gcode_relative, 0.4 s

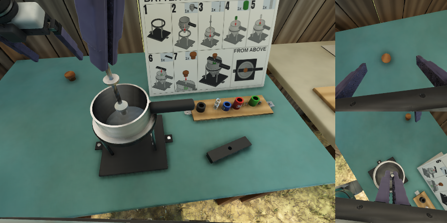R 338 97 272, 21 33 -92, 85 -53 1, 7. L 570 361 122, 42 4 -91, 9 -100 0, 128. Base. Camera 145 2 397, 61 2 -79, 3 -100 0

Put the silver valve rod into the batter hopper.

T1 G91 G1 X-0.1 Y0.2 Z-50.0 A0.0 B0.0 C0.0 S0.0
